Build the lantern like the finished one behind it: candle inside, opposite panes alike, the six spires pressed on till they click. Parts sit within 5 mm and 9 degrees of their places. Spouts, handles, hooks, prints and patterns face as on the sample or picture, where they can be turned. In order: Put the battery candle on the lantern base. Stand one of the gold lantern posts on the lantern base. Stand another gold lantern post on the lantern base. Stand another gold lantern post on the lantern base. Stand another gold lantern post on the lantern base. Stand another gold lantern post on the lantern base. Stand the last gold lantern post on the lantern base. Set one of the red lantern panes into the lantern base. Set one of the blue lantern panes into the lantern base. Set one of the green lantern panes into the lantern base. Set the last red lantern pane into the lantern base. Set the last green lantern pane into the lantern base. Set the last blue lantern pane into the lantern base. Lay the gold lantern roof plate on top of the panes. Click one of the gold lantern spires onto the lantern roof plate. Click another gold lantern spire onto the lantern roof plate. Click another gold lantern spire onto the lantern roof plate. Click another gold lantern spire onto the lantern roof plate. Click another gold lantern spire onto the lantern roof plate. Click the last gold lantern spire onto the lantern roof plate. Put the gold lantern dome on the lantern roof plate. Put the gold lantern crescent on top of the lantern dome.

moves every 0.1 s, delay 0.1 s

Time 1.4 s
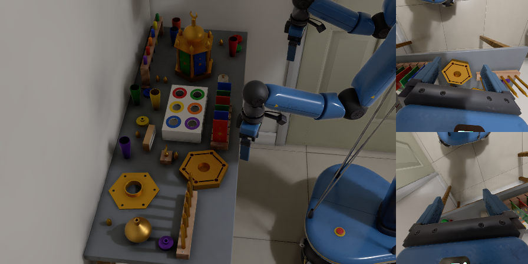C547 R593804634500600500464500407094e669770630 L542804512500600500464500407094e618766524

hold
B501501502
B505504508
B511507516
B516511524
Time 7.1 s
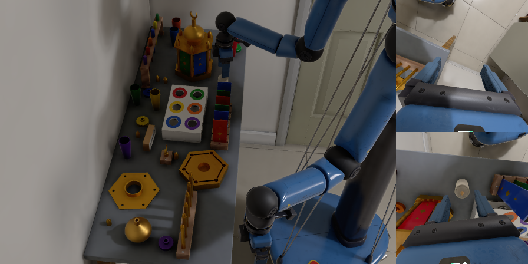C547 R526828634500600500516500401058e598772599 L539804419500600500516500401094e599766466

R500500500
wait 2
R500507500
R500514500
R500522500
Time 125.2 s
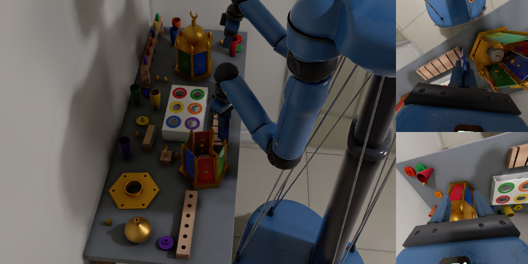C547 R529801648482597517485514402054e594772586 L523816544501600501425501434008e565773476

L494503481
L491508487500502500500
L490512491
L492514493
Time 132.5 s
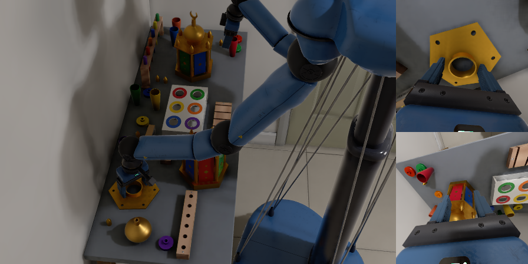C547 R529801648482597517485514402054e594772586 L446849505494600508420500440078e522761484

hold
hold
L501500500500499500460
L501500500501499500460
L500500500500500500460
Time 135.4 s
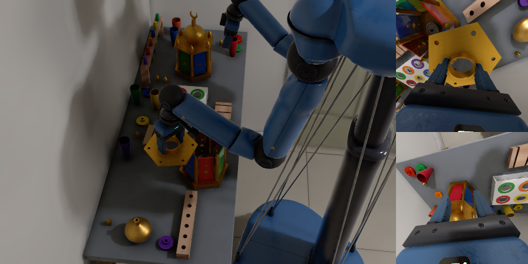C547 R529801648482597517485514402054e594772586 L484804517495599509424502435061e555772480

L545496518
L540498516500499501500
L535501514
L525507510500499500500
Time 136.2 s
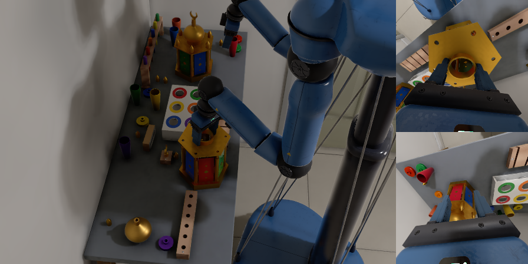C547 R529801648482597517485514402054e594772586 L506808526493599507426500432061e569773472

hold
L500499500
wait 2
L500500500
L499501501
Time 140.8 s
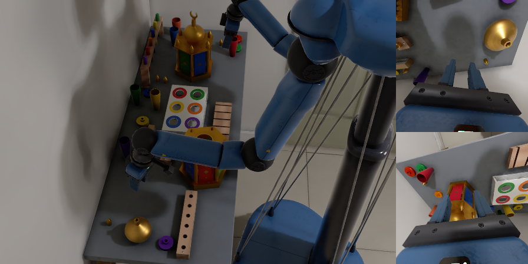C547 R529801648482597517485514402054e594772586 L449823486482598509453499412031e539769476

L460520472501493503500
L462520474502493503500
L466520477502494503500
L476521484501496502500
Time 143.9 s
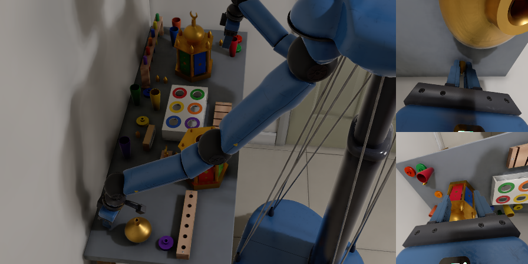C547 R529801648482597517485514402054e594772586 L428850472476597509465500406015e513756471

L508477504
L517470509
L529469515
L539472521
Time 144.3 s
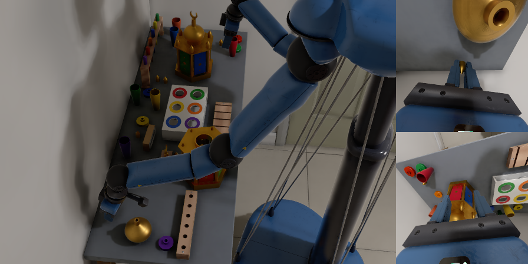C547 R529801648482597517485514402054e594772586 L432840474476597509465499406015e523762472

L543474523
L543474524
L543476524
L544477523
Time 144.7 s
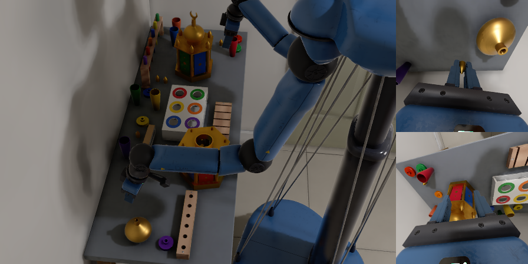C547 R529801648482597517485514402054e594772586 L452827484475596508465499406015e549771476

L544477523
L544477524
L544477524
L544477524
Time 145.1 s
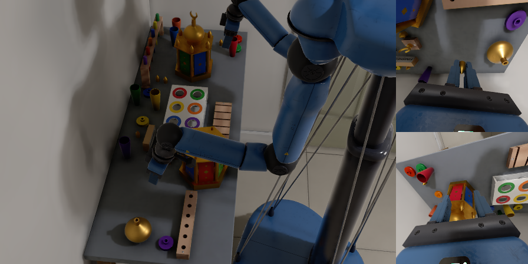C547 R529801648482597517485514402054e594772586 L469818493475597508465499406015e561773475

L544478524
L542480523
L537483521
L531487517
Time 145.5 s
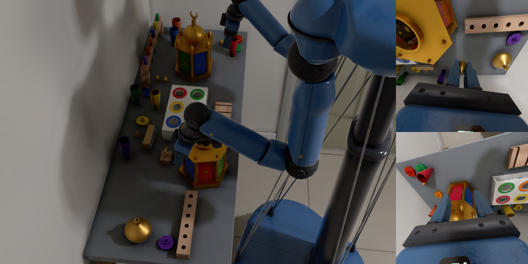C547 R529801648482597517485514402054e594772586 L488808504475596508465499406015e574773471

L522496512
L514505508
L507509504
L502509502
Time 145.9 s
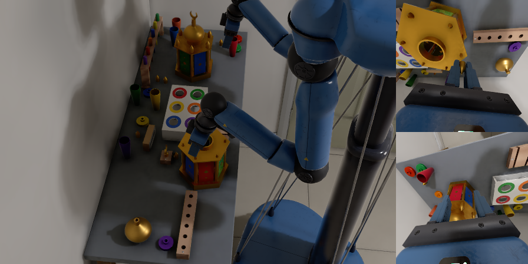C547 R529801648482597517485514402054e594772586 L498805509476597509465499406015e580772467

L501506501
L500502500
hold
hold
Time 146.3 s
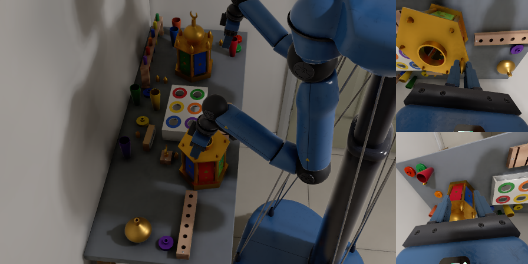C547 R529801648482597517485514402054e593772586 L499808510476597509465500406015e580772466

hold
L500501500
L499503500
L500506500
L500507500
L500508500
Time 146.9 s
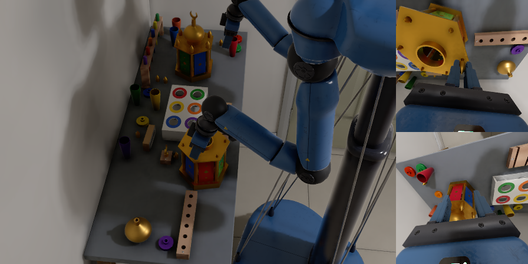C547 R529801648482597517485514402054e594772586 L499810510476597509465500406015e581772466

L500508499
L500507499
L501507499
L501509499
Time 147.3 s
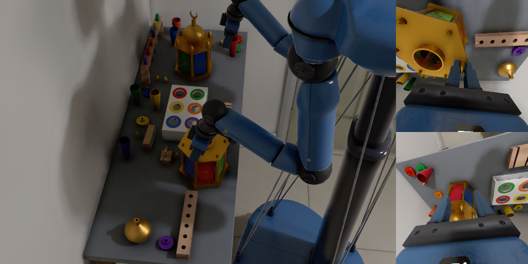C547 R529801648482597517485514402054e594772586 L498812510475596509465500406015e581771466

L500511499500500499500
L500512499
hold
hold
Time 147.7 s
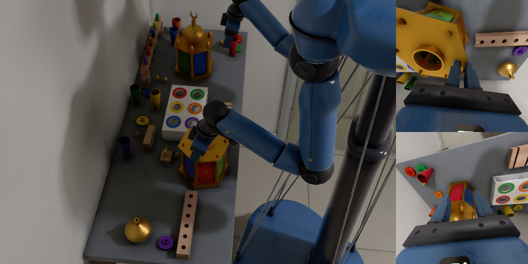C547 R529801648482597517485514402054e594771586 L499813510474596510465500406016e582771466

hold
L500505499
L500502499499500498512
L500501500
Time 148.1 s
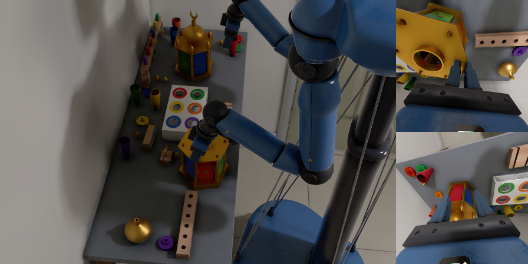C547 R529801648482597517485514402054e594772586 L499813510475596509465500406015e582771466

hold
hold
L500499500
hold
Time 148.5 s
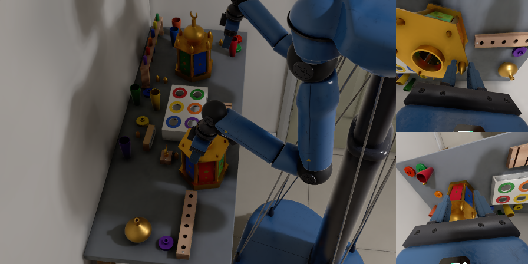C547 R529801648482597517485514402054e593772586 L499813510476597509465500406027e582771466

hold
hold
L500494500
L500488500
L500481500
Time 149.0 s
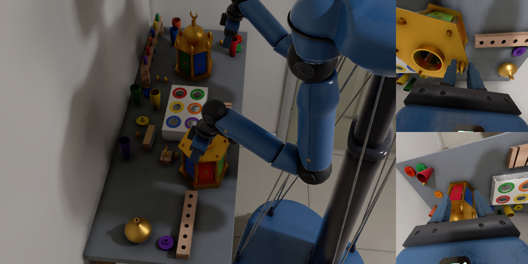C547 R529801648482597517485514402054e594772586 L498811510476597509465500406027e581772466

L500478499
L497482499
L491490499500501500500
L482498498500502499500
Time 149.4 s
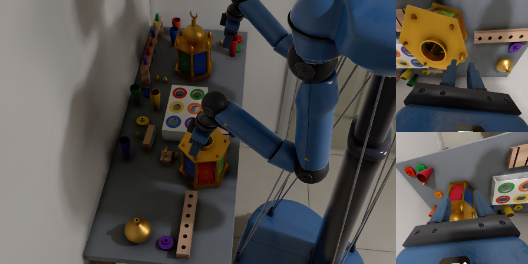C547 R529801648482597517485514402054e594772586 L497803509476597509464500407027e578772468

L476505497499503499500
L476509495499503500500
L479511494499503500500
L485509495
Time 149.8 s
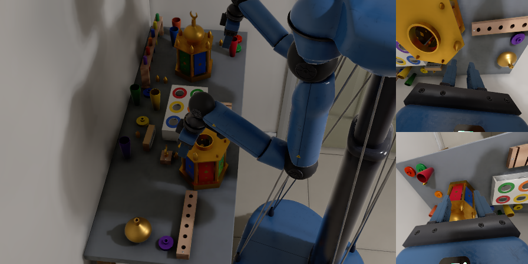C547 R529801648482597517485514402054e594772586 L489805508477597509461499408027e572773472

L492505497499501500500
L496502499
hold
hold
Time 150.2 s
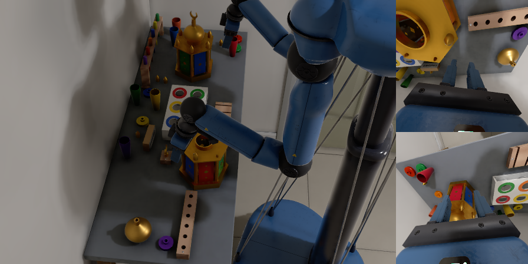C547 R529801648482597517485514402054e594772586 L484808507477597508459498409027e569773473

hold
B500499503
B499497513
B500494528
B500492542
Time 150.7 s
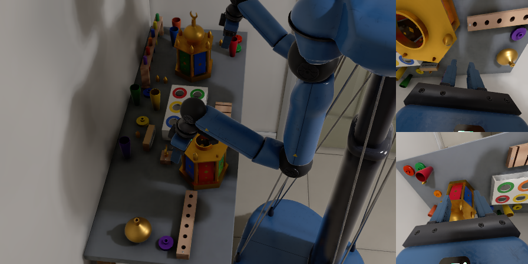C547 R526801647482597516488514402054e591772587 L485808504477597508462498408027e571773473

B500490553
L500500500 B500489561
B501487567
B501486571
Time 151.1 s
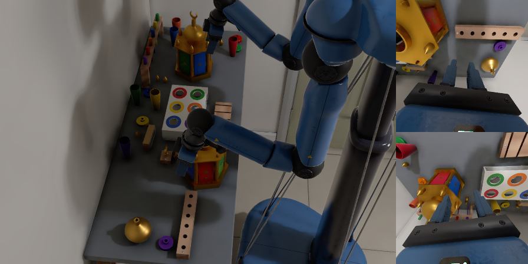C547 R509801638480597514502514401054e584772588 L489808491476597504475498403027e579773472

B501487571
B501488567
B500489560
B500490552
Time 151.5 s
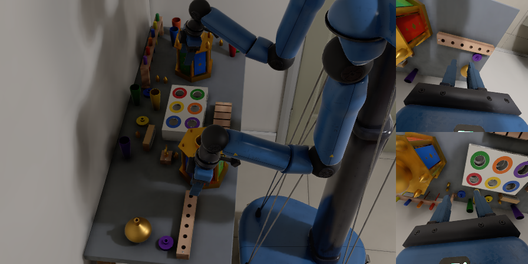C547 R487801620477597509524514404054e570772587 L499808472476597499497498400027e590773473

B500492541
B500495528
B500498513
hold
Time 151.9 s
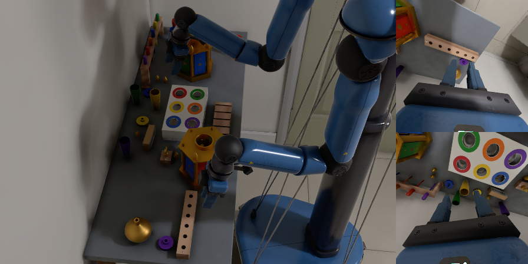C547 R476801607476597506536514408054e563772586 L507808462476597496510498400027e598773475

hold
hold
hold
hold
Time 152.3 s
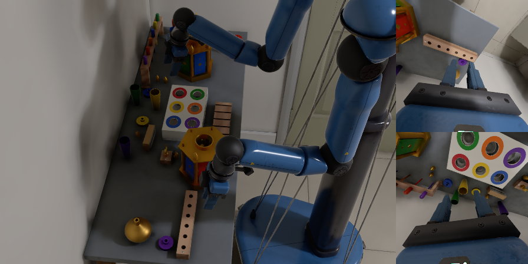C547 R476801607476597506536514408054e563772585 L508808462476597496510498401027e598773475

hold
hold
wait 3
R500501498500498500500
R501502496501495499473
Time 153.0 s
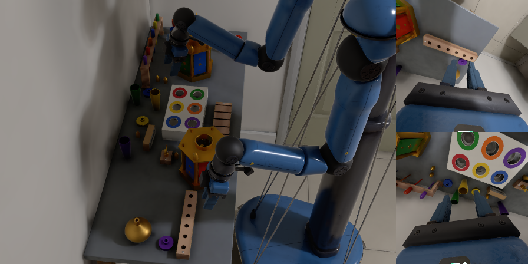C547 R476801607476597506537514408054e563772585 L508808462476597496510498401027e598773475

R501503492502491498500
R501504489503487497500
R501506487503484496500
R502507486503483496500
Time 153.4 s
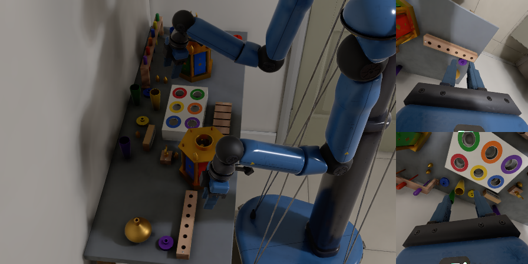C547 R476803603479598505551516416046e562772585 L508808462476597496510498401027e598773475

R502507485503483496500
R502507485503483496500
R501506485502482496500
R501506485502482496500
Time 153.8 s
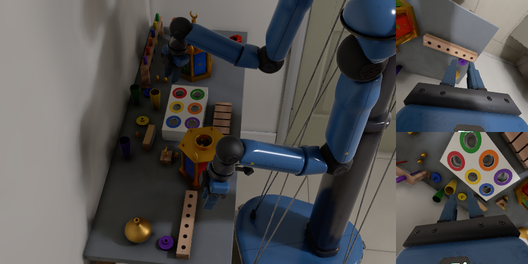C547 R477806597483598505570516431027e562772584 L508808462476597496510498401027e598773475

R502507485502482497500
R502507485502482497500
R502507485502482496500
R501506485501483496500
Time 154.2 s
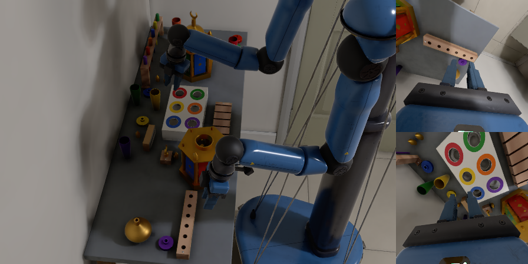C547 R477809590487599504587513453027e562772583 L508808462476597496510498401027e598773475

R501506485501483496500
R502507485501482496500
R502507485501482497500
R502507485500482497500
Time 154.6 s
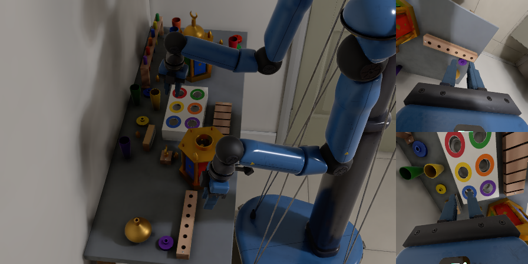C547 R478812584493600504597508479027e560771582 L508808462476597496510498401027e598773475

R502507486500482496500
R501506485500482496500
R501506485500482497500
R502507485500482497500
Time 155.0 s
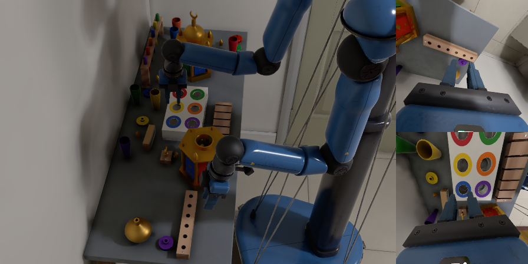C547 R478816576498600503599502511027e558771580 L508808462476597496510498401027e598773475

R502507485500483497500
R502506485499483497500
R502506485499482496500
R501506485499482496500
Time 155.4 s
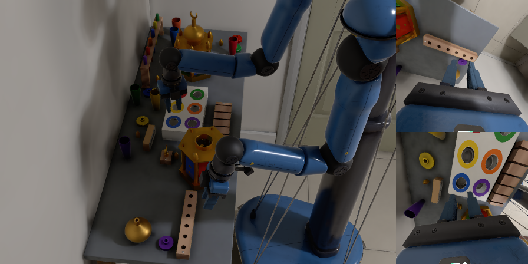C547 R479819570501600502594498534027e557770579 L508808462476597496510498401027e598773475

R501506486498482497500
R502507486498482497500
R502507485498482497500
R502507485498483497500
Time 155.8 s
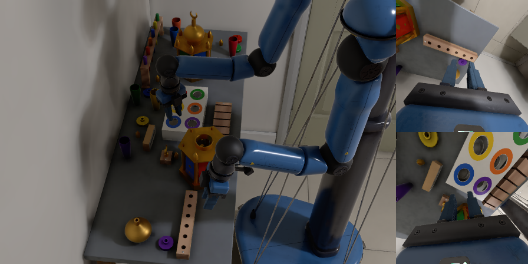C547 R480822564506600501581494559027e555770577 L508808462476597496510498401027e598773475

R501507485498483497500
R501507485498482497500
R501507485498482497500
R501508485497482497500
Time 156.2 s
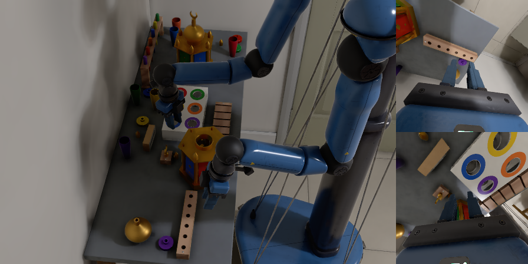C547 R480825557511599501561493579027e552769575 L508808462476597496510498401027e598773475

R502508485497482497500
R503508485497483497500
R502507485496483497500
R502508485496483498500
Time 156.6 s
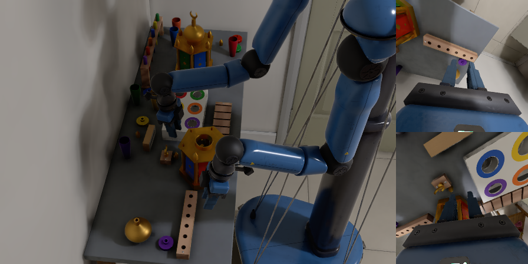C547 R481829549516599500534494594027e548767572 L508808462476597496510498401027e598773475

R503510486497483498500
R503512486497484498500
R503516489497488498500
R502519493498492498500
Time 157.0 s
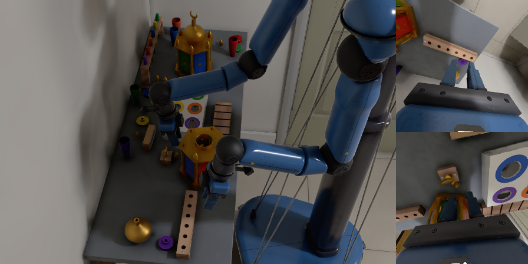C547 R482833544519598500512498599027e546766570 L508808462476597496510498401027e598773475

R501515496499496499500
R500510499499498500500
R501505500
R500501500
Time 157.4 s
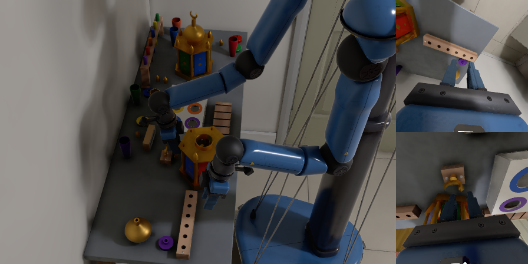C547 R483840542521598500503500600027e544765569 L508808462476597496510498401027e598773475

hold
hold
hold
R500505500
R500511500
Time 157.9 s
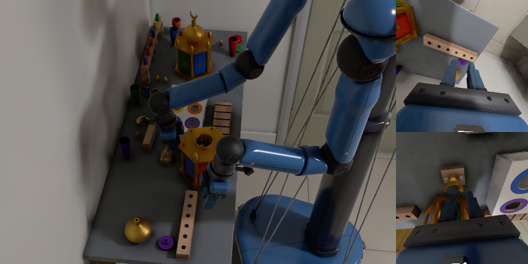C547 R483841542521598499503500600027e543765569 L508808462476597496510498401027e598773475

R500517500500500501500
R500520500
R500516500
R500510500
